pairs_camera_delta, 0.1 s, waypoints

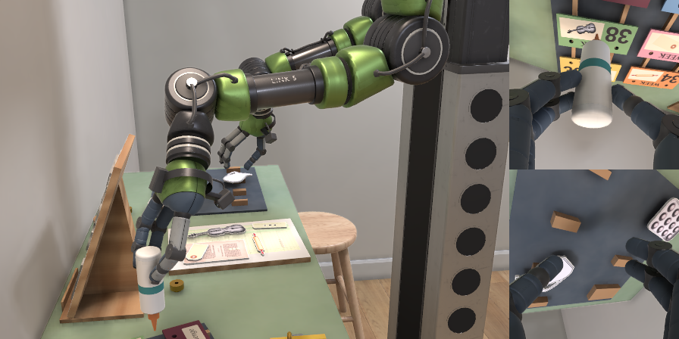R -44 -18 1405, -44 83 33, -73 -11 -68, 58, tips 0 -38 145, 12 37 147, -12 37 147. L -139 130 753, -36 93 11, 47 28 -84, 25, tips 0 22 145, 12 -19 147, -12 -21 146. Base. Camera 540, -2 -94 -33

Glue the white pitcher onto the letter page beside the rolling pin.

R: position x=-12 y=-12 z=+33 rotation rx=-4.3 ry=+16.0 rz=+6.9 grip=+1 thumb thumb_x=+0 thumb_y=+1 thumb_z=+0 index index_x=+0 index_y=+0 index_z=+0 middle middle_x=+0 middle_y=+0 middle_z=+0 | L: position x=+0 y=+0 z=+0 grip=-15 thumb thumb_x=+0 thumb_y=-15 thumb_z=-5 index index_x=+0 index_y=+13 index_z=-5 middle middle_x=+0 middle_y=+12 middle_z=-4 | base forward=+0 left=+0 turn_left=+0.0
